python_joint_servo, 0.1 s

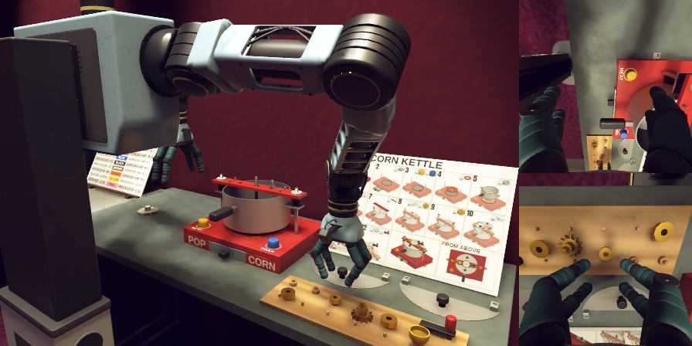R joints 59 93 -103 119 67 -52 -56, 287 -406 897, 0 0 -100, 0 100 0, 38, tips 19 -27 131, 19 27 131, -19 27 131, -19 -27 131. L joints 81 35 -95 134 -102 88 100, 286 65 1052, 0 0 -100, 100 0 0, 112, tips 19 66 131, 19 -66 131, -19 -66 131, -19 66 131. Torso joints 839. Base. Camera -400 -687 1301, 79 56 -25, 57 -82 -1
right.servo_j([1.033, 1.621, -1.796, 2.071, 1.165, -0.907, -0.981])
right.gripper.move(0.038)
right.move_thumb(0.019, -0.027, 0.131)
right.move_index(0.019, 0.027, 0.131)
right.move_middle(-0.019, 0.027, 0.131)
right.move_ring(-0.019, -0.027, 0.131)
left.servo_j([1.421, 0.608, -1.655, 2.343, -1.782, 1.538, 1.742])
left.gripper.move(0.112)
left.move_thumb(0.019, 0.066, 0.131)
left.move_index(0.019, -0.066, 0.131)
left.move_middle(-0.019, -0.066, 0.131)
left.move_ring(-0.019, 0.066, 0.131)
torso.move(0.839)
base.move(0.000, 0.000, 0.000)

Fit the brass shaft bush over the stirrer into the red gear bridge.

right.servo_j([0.991, 1.541, -1.829, 1.986, 1.129, -0.834, -0.940])
right.gripper.move(0.024)
right.move_thumb(0.019, -0.019, 0.129)
right.move_index(0.019, 0.015, 0.128)
right.move_middle(-0.019, 0.015, 0.128)
right.move_ring(-0.019, -0.015, 0.128)
left.servo_j([1.421, 0.608, -1.655, 2.343, -1.782, 1.538, 1.741])
left.move_thumb(0.019, 0.065, 0.132)
